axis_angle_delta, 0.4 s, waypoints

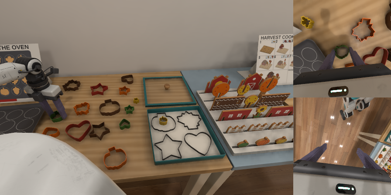R 300 -370 324, 0 0 -100, 56 83 0, 128. L 224 687 21, 0 0 -100, 49 -87 0, 59. Base. Head 40 40. Camera 135 55 529, 58 49 -64, 65 -76 0

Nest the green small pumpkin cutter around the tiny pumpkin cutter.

right position: 0.1 0.1 0.0; rotation: 0.35 0.14 0.93 0.9
left position: 0.0 0.0 0.7; rotation: -0.89 0.38 -0.26 0.4; gripper: 5.1
base: 0.0 0.0 0.0
head: -0.1 0.0
